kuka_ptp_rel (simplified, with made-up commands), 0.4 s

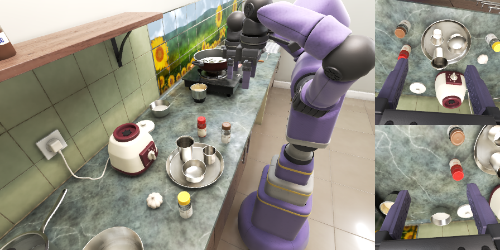R joints 131 3 -93 75 -55 98 -106, 323 55 324, 0 0 -100, 0 100 0, 68. L joints 16 136 22 106 -34 103 -152, 226 238 393, 0 0 -100, 0 100 0, 68. Torso joints 358. Camera 129 785 654, 39 -68 -62, -89 -45 -7

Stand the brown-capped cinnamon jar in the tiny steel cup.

R: PTP_REL {A1 0.01, A2 2.37, A3 -0.28, A4 1.69, A5 -0.08, A6 0.29, A7 0.27}
L: PTP_REL {A1 1.17, A2 -3.16, A3 -1.34, A4 3.19, A5 -1.40, A6 -2.12, A7 5.72}
